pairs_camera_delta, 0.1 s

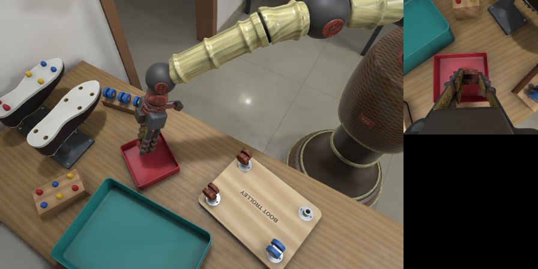R -189 30 924, -30 63 71, -47 -75 47, 37. Base. Camera 881, -3 -51 -86

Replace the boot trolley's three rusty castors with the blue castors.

position x=+1 y=+8 z=+12 rotation rx=+0.0 ry=-0.2 rz=+0.2 grip=-37 | base forward=+0 left=+0 turn_left=+0.0
